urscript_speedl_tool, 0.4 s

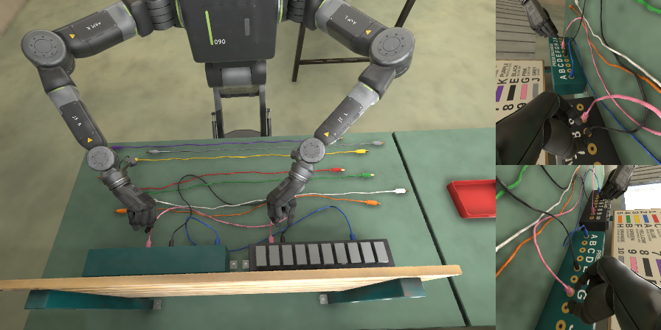R -331 720 209, -13 69 -72, 98 -2 -19, 9, tips 15 30 124, 15 64 125, 6 43 74, -10 41 66, -21 39 60. L 82 720 222, 15 69 -70, 97 1 22, 9, tips 15 -30 124, 15 -64 125, 6 -43 74, -10 -40 66, -21 -39 60. Base. Camera 809, -3 87 50, 100 3 0

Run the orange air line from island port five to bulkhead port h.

speedl(in_tool([0.020, -0.065, -0.025, 0.47, 0.00, 0.45]), a=5) # right
rq_move(230) # right
set_thumb([0.000, 0.000, 0.000]) # right
set_index([0.000, 0.000, 0.000]) # right
set_middle([0.000, 0.000, 0.000]) # right
set_ring([0.000, 0.000, 0.000]) # right
set_little([0.000, 0.000, 0.000]) # right
speedl(in_tool([0.003, 0.168, -0.006, -0.44, -0.03, -0.43]), a=5) # left
rq_move(231) # left
set_thumb([0.000, 0.000, 0.000]) # left
set_index([0.000, 0.000, 0.000]) # left
set_middle([0.000, 0.000, 0.000]) # left
set_ring([0.000, 0.000, 0.000]) # left
set_little([0.000, 0.000, 0.000]) # left
set_base([0.000, 0.000, 0.000])
